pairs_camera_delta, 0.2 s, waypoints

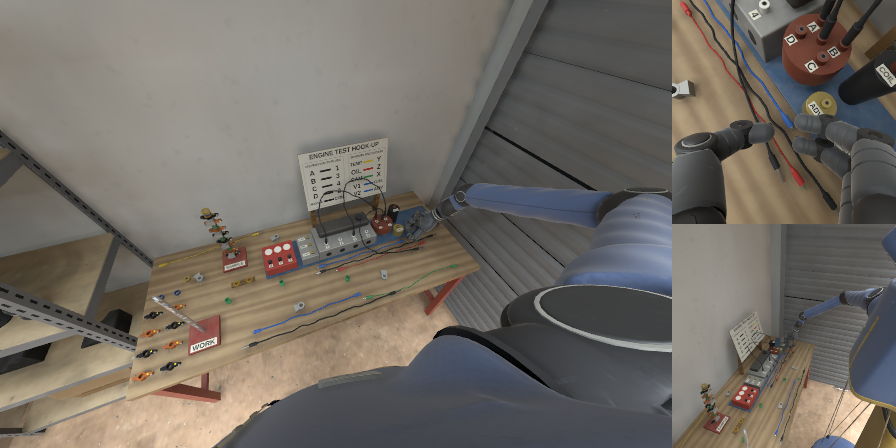R 377 45 1163, -44 45 78, 31 -73 60, 22, tips 0 -23 159, 15 21 160, -15 22 160. Base. Camera 1011, -1 -66 -75

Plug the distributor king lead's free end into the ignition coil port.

position x=+23 y=+15 z=+2 rotation rx=-3.6 ry=+2.5 rz=-16.8 grip=+1 index index_x=+0 index_y=+1 index_z=+0 middle middle_x=+0 middle_y=+0 middle_z=+0 | base forward=+0 left=+0 turn_left=+0.0
